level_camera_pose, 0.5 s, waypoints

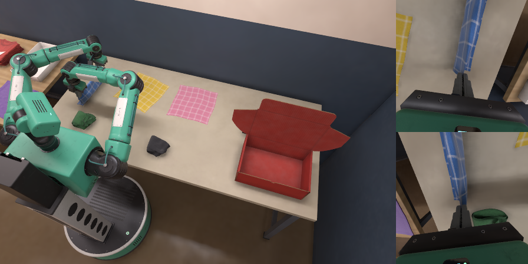R -697 1107 970, -19 98 5, 94 19 -29, 2. L -624 1107 1186, -19 98 5, -94 -19 30, 2. Base. Camera 2019, 1 84 54, 100 -1 0
R326777492481598505594519471002 L344777547481598505406481530002 B500500500

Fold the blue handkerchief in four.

R336785489468594508590533471004 L355786543469595509410468528000
